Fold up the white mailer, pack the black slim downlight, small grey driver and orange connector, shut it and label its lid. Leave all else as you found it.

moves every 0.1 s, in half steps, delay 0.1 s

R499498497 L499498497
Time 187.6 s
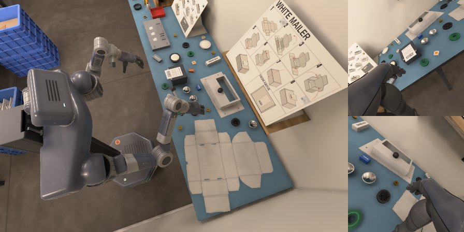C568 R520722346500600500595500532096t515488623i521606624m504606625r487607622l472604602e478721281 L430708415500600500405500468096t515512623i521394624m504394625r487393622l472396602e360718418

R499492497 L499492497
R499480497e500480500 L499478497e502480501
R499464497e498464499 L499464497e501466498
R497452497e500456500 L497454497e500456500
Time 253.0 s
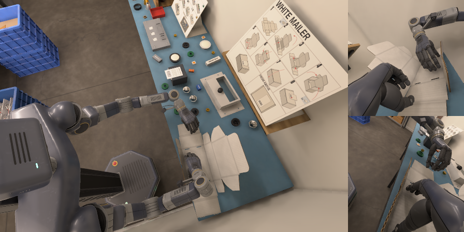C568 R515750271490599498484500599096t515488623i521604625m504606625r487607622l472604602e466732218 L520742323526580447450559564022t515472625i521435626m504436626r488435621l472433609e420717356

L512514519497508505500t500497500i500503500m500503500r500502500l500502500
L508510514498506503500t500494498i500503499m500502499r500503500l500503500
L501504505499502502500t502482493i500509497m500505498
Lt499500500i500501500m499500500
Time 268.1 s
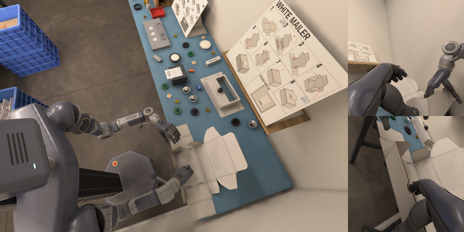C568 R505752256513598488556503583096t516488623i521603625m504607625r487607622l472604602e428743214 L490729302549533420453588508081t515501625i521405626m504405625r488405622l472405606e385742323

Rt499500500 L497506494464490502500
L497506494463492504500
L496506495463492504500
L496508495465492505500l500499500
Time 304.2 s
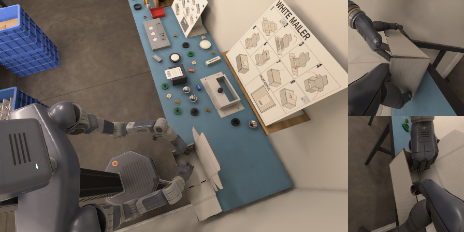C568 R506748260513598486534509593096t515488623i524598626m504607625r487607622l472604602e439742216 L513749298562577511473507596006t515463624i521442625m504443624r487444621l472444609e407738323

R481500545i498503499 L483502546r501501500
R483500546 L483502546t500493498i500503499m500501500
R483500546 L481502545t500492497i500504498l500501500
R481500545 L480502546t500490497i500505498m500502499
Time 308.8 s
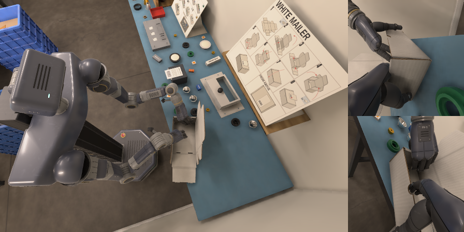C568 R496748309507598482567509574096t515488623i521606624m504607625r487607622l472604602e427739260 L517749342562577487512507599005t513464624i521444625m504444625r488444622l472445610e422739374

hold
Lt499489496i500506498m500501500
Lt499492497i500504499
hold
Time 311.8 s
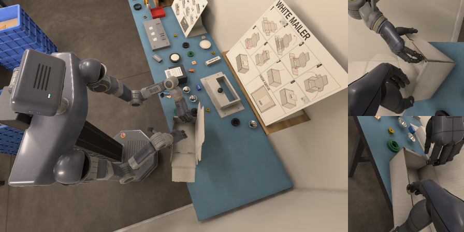C568 R496748309507598482567509574096t515488623i521606624m504607625r487607622l472604602e427739260 L517732342562577487512507599028t515475624i521432625m504432625r488431622l473429609e430736377

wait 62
R496504487500508500500 L496488514489498509500t500501500i500499500m500498500r500498500l500498500
R493508479500518500500 L496478530478498517500
R495506491502528498500 L500486544471496520500m500499500
R501502506500534498500 L501500553471496522500
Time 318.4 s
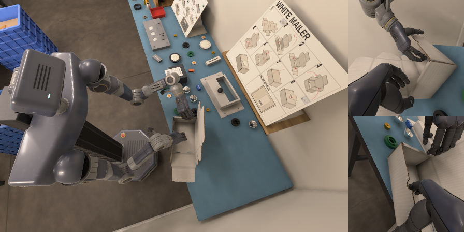C568 R495749306505598481573509567096t515488623i521606624m504607625r487607622l472604602e425740260 L516730346556580479510519598030t515476624i521431625m504430625r488429622l473427609e432735378

R504500513500536500500 L504510559471496520500
R504502513500534500500 L512516562473496521500
R503512508500520500500 L524514560473496521500
R500522502 L536510551473498521500
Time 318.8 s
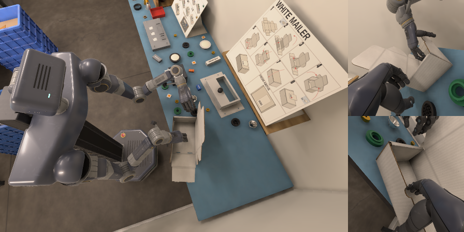C568 R496750309501598481588508547096t515488623i521606624m504607625r487607622l472604602e426740262 L518733359543582462501541591031t515476624i521431625m504430625r488429622l473427609e435733382

R498526498 L545504540473496521500
R497532496m500500501 L551500529473496521500
R497532496 L554496519473496521500
Ri501501500m501501502 L555494511473496523500
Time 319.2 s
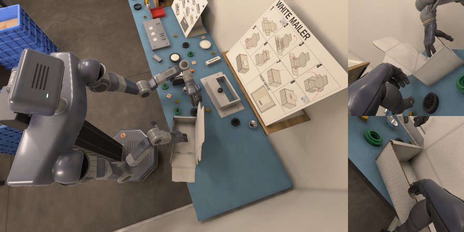C568 R497752309505598483588504547096t515488623i520605624m503606624r487607622l472604602e423740262 L527733367531578446492559580031t515476624i521431625m504430625r488429622l473427609e445725387

Ri502501500 L552492507473496523500
Rm502501502 L544490502473496521500
R497528496494502513500m502502502 L536488501473496521500
Ri502502499 L528488502475496519500
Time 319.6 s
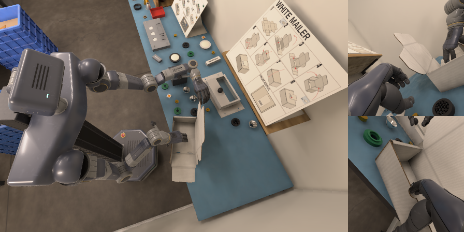C568 R497752309506598483589502546096t515488623i521604625m503605624r487607622l472604602e422741261 L537730367521569431479572566031t515476624i521431625m504430625r488429622l473427609e456713390

R497528496494500513500i502503499m502503502 L516494500484496512500
L506500499
Rm502504502
hold
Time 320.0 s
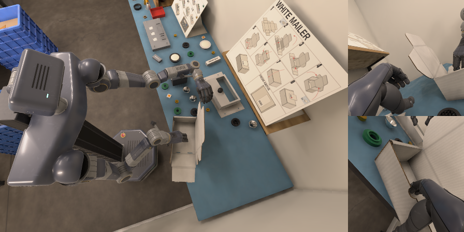C568 R497752309507598483589502546096t515488623i522607624m504604625r487607622l472604602e422741261 L540729367517563424472577558031t515476624i521431625m504430625r488429622l473427609e460706392

Rm502505502
Rm502506501
Ri499500500 L502502500
Ri499499500 L504502499
Rm502507501
hold
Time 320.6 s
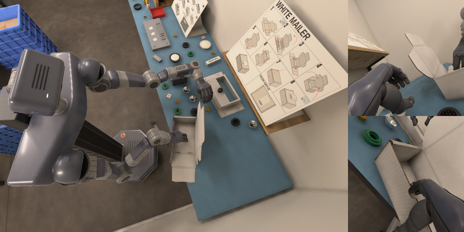C568 R497752309507598483589502546096t515488623i522607624m504604625r487607622l472604602e422741261 L540729367517563425473577558031t515476624i521431625m504430625r488429622l473427609e460706392

Rm502508501
hold
hold
Rm502509500
R497530496
hold
Rm502510499
hold
hold
Rm502510500
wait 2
Ri499499501
hold
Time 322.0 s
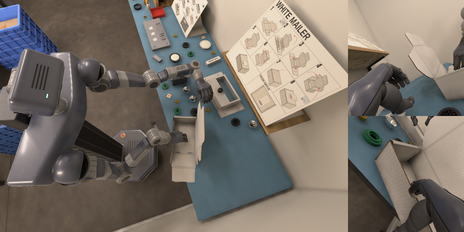C568 R497752309507598483589502546096t515488623i521606624m504606625r487607622l472604602e422741261 L540729367517563425473577558031t515476624i521431625m504430625r488429622l473427609e460706392

Rm502511500
hold
Ri500499500
Rm502511499
hold
Ri500501500
Rm502512499
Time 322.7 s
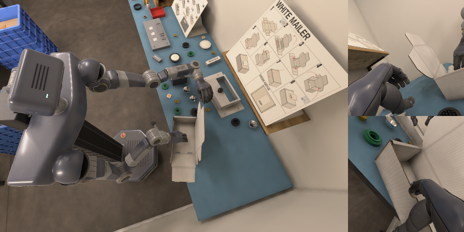C568 R497752309507598483589502546096t515488623i521605624m504606626r487607622l472604602e422741261 L540729367517563425473577558031t515476624i521431625m504430625r488429622l473427609e460706392

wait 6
Rm502512498
hold
hold
Rm502512499
Ri501499500
hold
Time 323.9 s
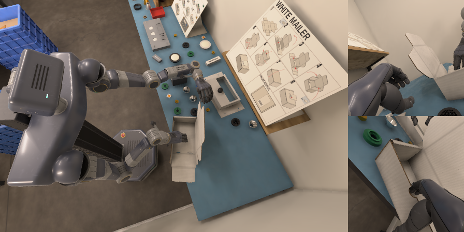C568 R497752309506598483589502546096t515488623i521606624m504606625r487607622l472604602e422741261 L540729367517563425473577558031t515476624i521431625m504430625r488429622l473427609e460706392

hold
hold
Rm502513499
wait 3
L499506474
